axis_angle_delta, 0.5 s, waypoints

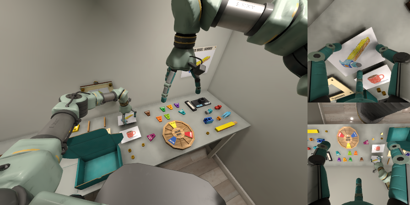R 454 -12 464, 0 0 -100, 0 100 0, 142, tips 0 -82 147, 71 41 147, -71 41 147. L 598 315 44, 0 0 -100, 46 -89 0, 95, tips 0 55 147, 50 -25 147, -50 -25 147. Base. Camera 110 16 695, 73 13 -67, 17 -98 0

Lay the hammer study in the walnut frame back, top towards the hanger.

right position: -0.1 0.0 0.0
left position: -5.5 -0.4 7.1; rotation: 0.22 0.57 0.79 0.1; gripper: 8.0; thumb: 0.0 -0.3 0.0; index: -1.5 0.5 -0.1; middle: 1.5 0.5 -0.1
